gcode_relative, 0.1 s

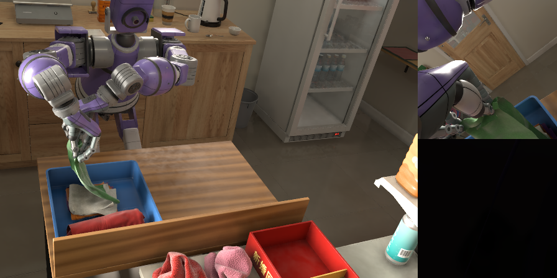R 643 -249 234, 8 -20 -98, 1 98 -20, 0, tips 15 40 125, 19 53 126, 4 49 126, -13 47 122. L 553 -247 237, 11 -21 -97, 1 98 -21, 0, tips 12 -37 125, 17 -50 125, 4 -52 126, -12 -47 122. Base. Camera 1634 -404 927, -75 41 -52, 39 91 16

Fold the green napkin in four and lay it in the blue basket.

T1 G91 G1 X0.3 Y-1.3 Z1.1
T2 G91 G1 X0.1 Y-1.5 Z1.5
